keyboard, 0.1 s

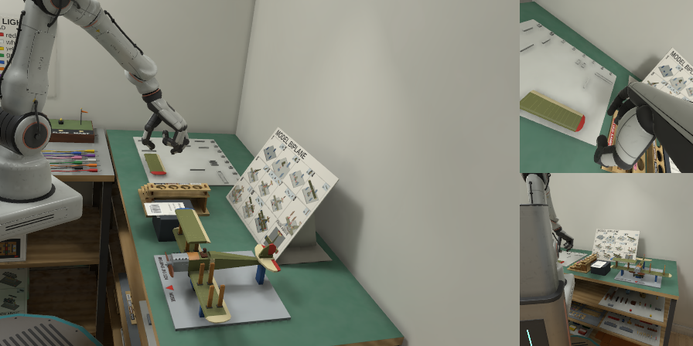R -233 679 1724, -15 99 -6, 96 16 21, 32, tips 22 30 159, 22 104 161, 9 62 106, -14 57 93, -31 56 85. Base. Camera 793, 6 38 92, 99 -16 0

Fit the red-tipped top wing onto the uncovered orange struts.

> a7 f2 w21 i2 q1 l1
